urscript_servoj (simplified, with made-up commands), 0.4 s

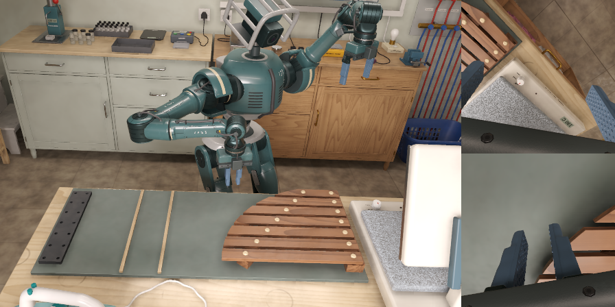R joints 72 78 -67 130 91 -97 74, 331 -308 134, 0 0 -100, 39 92 0, 25. L joints 152 19 -122 75 -35 102 -135, 414 117 451, 0 0 -100, 0 100 0, 110. Torso joints 409. Base. Camera 1175 -984 952, -66 52 -55, 59 81 5
right: servoj([1.2586, 1.3648, -1.1642, 2.2727, 1.5937, -1.6870, 1.3002])
right: rq_move(198)
left: servoj([2.6511, 0.3344, -2.1318, 1.3174, -0.6030, 1.7718, -2.3571])
left: rq_move(0)
set_torso([0.409])
set_base([0.000, 0.000, 0.0000])

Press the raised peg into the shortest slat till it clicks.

right: servoj([1.2114, 1.7615, -1.1743, 2.3150, 1.6528, -1.5607, 1.2444])
left: servoj([2.6516, 0.3333, -2.1316, 1.3151, -0.6031, 1.7735, -2.3578])
set_base([0.000, 0.000, 0.0004])
